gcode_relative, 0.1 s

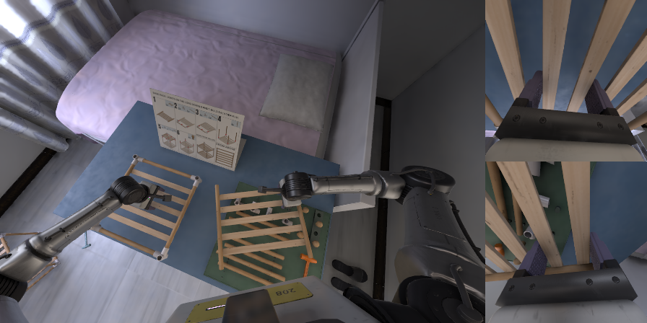R 289 -196 126, -1 -1 -100, 100 -6 -1, 70. L 385 343 75, 0 -1 -100, -87 49 0, 70. Base. Camera 215 -11 784, 36 -6 -93, -17 -98 0

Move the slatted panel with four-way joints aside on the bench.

T1 G91 G1 X3.1 Y26.3 Z-5.7 A0.0 B-0.2 C-2.1 S60.6
T2 G91 G1 X9.7 Y17.7 Z-0.5 A0.0 B0.0 C0.0 S60.4
